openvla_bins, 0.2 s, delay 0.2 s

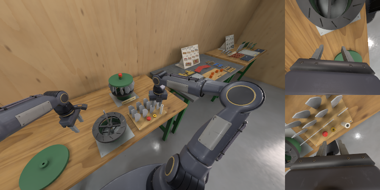R 97 70 668, 0 72 69, 100 -5 6, 39. L -379 182 569, 2 75 66, 13 65 -74, 60. Base. Camera 672, 0 -75 -66

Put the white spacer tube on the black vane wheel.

142 127 144 141 104 113 90 109 121 128 128 91 94 139 128 128 128
